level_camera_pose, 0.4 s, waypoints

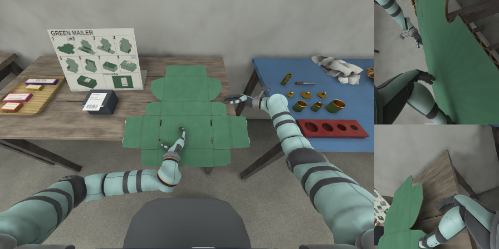R 208 505 487, -99 10 -6, 0 50 87, 70, tips 13 -2 104, 18 80 105, 3 80 105. L -69 548 299, -47 42 78, -77 23 -59, 81, tips 11 15 101, 17 -93 102, 3 -93 104. Base. Head 0 48. Camera 1340, 0 83 56, 100 0 0
R552626372401510494500550587070t500500500i500500500m500500500 L483637325453542578423523441081t500500500i500500500m500500500 B500500500 E500500

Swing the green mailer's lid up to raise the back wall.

R537626372401510494500550587070 L483638325453542577423524440081t514500500i502501500
